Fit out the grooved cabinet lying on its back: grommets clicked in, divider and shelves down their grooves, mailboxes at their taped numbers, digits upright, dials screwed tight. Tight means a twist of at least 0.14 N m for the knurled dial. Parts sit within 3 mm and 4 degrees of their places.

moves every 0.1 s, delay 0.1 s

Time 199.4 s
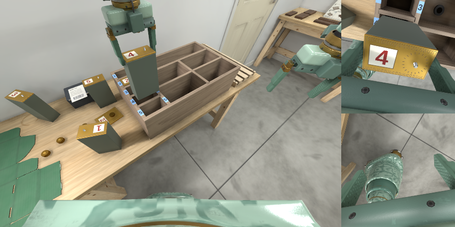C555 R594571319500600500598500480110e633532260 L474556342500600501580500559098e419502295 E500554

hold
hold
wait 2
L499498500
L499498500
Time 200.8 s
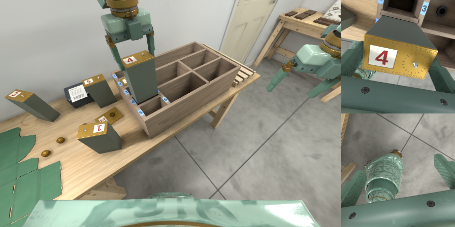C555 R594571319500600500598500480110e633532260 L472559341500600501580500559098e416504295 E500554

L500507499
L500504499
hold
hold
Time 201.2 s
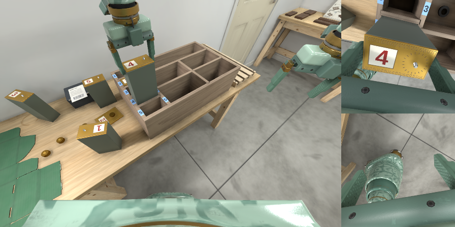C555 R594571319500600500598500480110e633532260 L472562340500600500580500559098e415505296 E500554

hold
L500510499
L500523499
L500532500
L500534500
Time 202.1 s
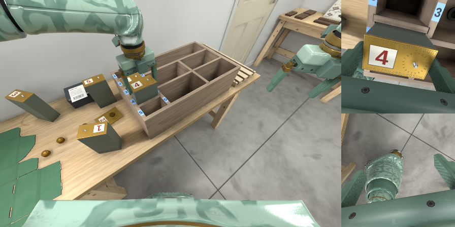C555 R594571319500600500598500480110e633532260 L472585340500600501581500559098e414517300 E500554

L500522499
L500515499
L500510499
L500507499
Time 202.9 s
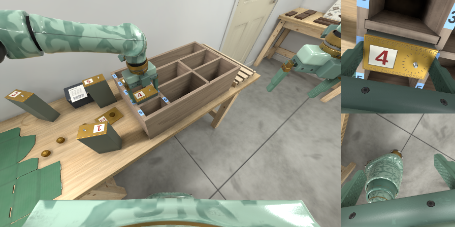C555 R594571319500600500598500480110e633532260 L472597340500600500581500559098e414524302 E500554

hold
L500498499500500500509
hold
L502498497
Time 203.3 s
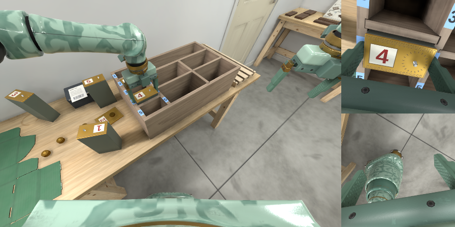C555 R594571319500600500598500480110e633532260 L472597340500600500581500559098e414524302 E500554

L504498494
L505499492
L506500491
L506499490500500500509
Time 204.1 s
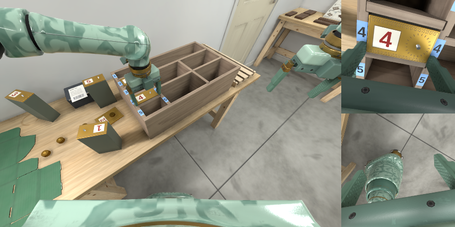C555 R594571319500600500598500480110e633532260 L475596336500600501580500559098e415523302 E500554

hold
hold
L500499500
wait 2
L499500499500500500512
hold
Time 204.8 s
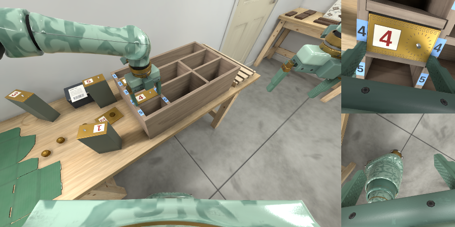C555 R594571319500600500598500480110e633532260 L475596336500600500580500559099e415523302 E500554

L500500500
hold
hold
hold
hold
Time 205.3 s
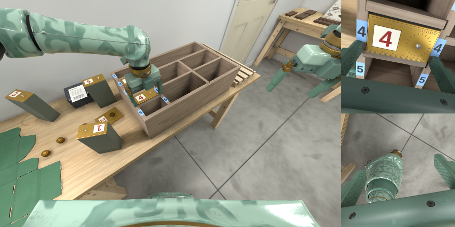C555 R594571319500600500598500480110e633532260 L475597336500600500580500559110e415523302 E500554

L500485499
L499471500500501500500
L493466502500506500500
L485471506500514500500
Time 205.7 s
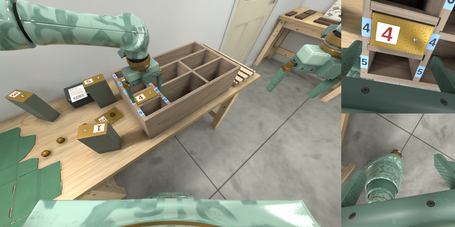C555 R594571319500600500598500480110e633532260 L475589336500600500581500558110e414520301 E500554

L478482510500526500500
L474494512500536500500
L471502513500541500500
L469504514500542500500
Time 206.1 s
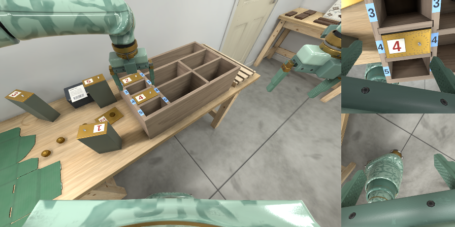C555 R594571319500600500598500480110e633532260 L465583340500600500598499519110e408520298 E500554

L467504514500542500500
L467503514501542500500
L467504514501543500500
L468504514501542501500
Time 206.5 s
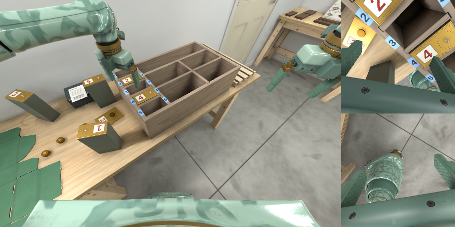C555 R594571319500600500598500480110e633532260 L451584346501600500590499457110e401528296 E500554

L468504515501542501500
L468504514501542500500
L468504514500543500500
L467503514501542501500
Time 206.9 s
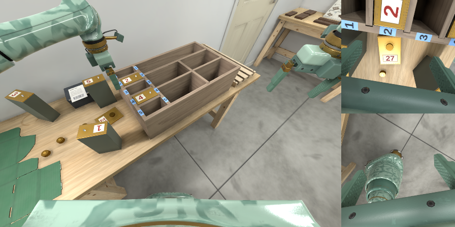C555 R594571319500600500598500480110e633532260 L437586353501600500547499412110e396535294 E500554

L468504514501542500500
L468504514501542500500
L468504515501542501500
L468503515501543501500
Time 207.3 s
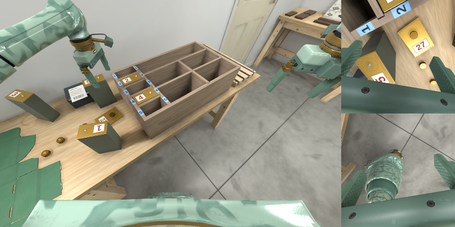C555 R594571319500600500598500480110e633532260 L423588359501600500487500401110e395541293 E500554

L469504514501543500500
L469504514501541500500
L472503513501537500500
L478502510501530501500
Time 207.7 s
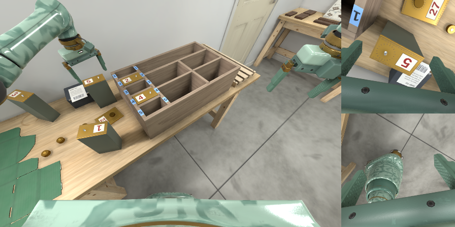C555 R594571319500600500598500480110e633532260 L408590366501600499427500431110e399545295 E500554

L488501506501517501500
L497499502501506500500
hold
hold
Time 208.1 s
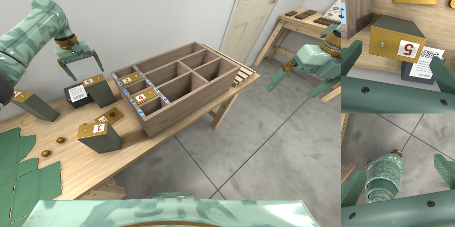C555 R594571319500600500598500480110e633532260 L405590367500600500417500443110e400545296 E500554

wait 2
L501499500
hold
L501500500
hold
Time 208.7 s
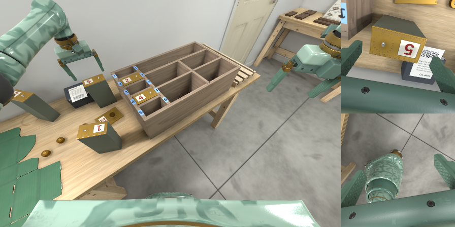C555 R594571319500600500598500480110e633532260 L405590367500600500418500443110e400545296 E500554

hold
hold
L500508500
L500517501
L500520501
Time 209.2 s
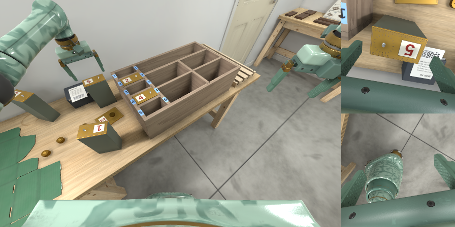C555 R594571319500600500598500480110e633532260 L405593368500600500418500443110e401547296 E500554

L500518500
L500516499
L500515499
L500508499
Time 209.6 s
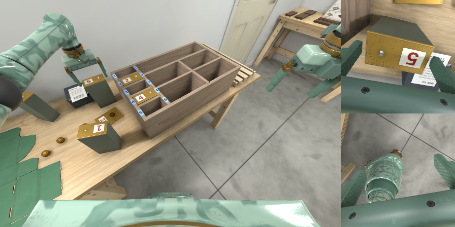C555 R594571319500600500598500480110e633532260 L405600368500600500418500443110e401551296 E500554

L500503499
hold
L500499500
hold
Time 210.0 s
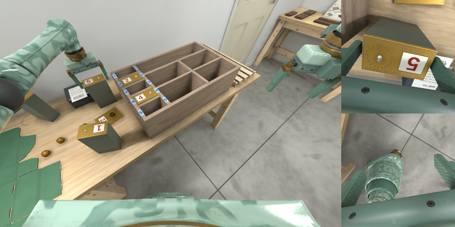C555 R594571319500600500598500480110e633532260 L405602368500600500418500443110e401551296 E500554

hold
L500499499500500500460
L500499499500500500460
L499500499500500501460
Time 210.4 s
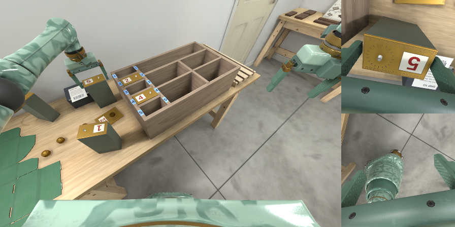C555 R594571319500600500598500480110e633532260 L405602368500600500418500443097e401551296 E500554

L500500500500500500490
L499500500500500500490
L500500500500500501490
L500497499
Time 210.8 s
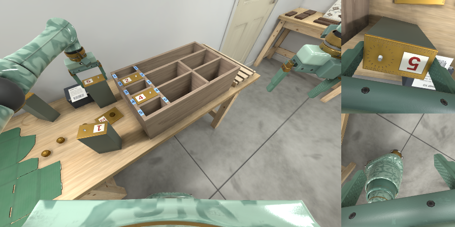C555 R594571319500600500598500480110e633532260 L405602368500600500418500443098e401551296 E500554

L500485499
L500470500
L500456500
L501448499
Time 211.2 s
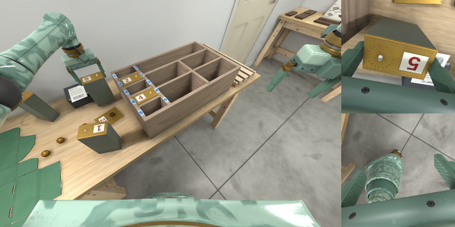C555 R594571319500600500598500480110e633532260 L405596367499600499418499443098e401548296 E500554

L503445498
L506447497
L513449494501499499500
L520452490
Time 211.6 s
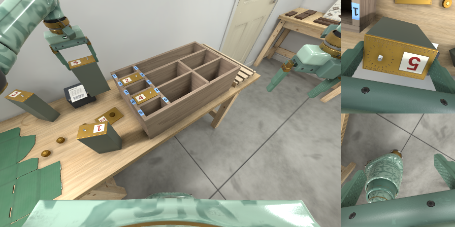C555 R594571319500600500598500480110e633532260 L406575367500600499418499443098e402538297 E500554

L527458485
L534463481500500500500
L538472478
L542479476
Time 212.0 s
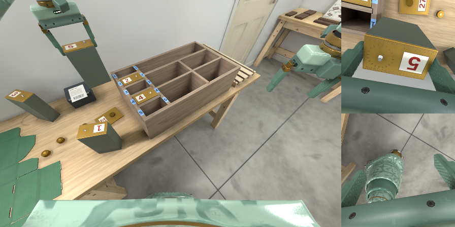C555 R594571319500600500598500480110e633532260 L417557361500600500418500442098e401528296 E500554

L544485475500499500500
L546487475
L546488474
L547489474
